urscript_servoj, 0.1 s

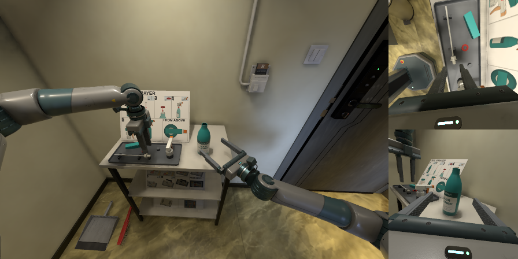R joints 42 49 -69 130 154 34 80, 608 -65 889, 77 64 0, 64 -77 0, 128. L joints 104 46 -101 106 -81 86 -31, 588 253 891, 0 0 -100, 100 0 0, 40. Torso joints 579. Base. Head 3 35. Camera 142 4 1321, 81 4 -58, 5 -100 0
servoj([0.7373, 0.8578, -1.2044, 2.2655, 2.6887, 0.5957, 1.4005]) # right
rq_move(0) # right
servoj([1.8216, 0.8046, -1.7693, 1.8561, -1.4137, 1.4997, -0.5383]) # left
rq_move(175) # left
set_torso([0.579])
set_base([0.000, 0.000, 0.0000])
set_head([0.0490, 0.6185])

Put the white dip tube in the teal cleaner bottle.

servoj([0.8174, 0.7880, -1.2612, 2.1793, 2.6842, 0.5903, 1.4398]) # right
servoj([1.7831, 0.7993, -1.7862, 1.8531, -1.4497, 1.4640, -0.5357]) # left
set_torso([0.578])
set_base([0.000, 0.000, 0.0002])
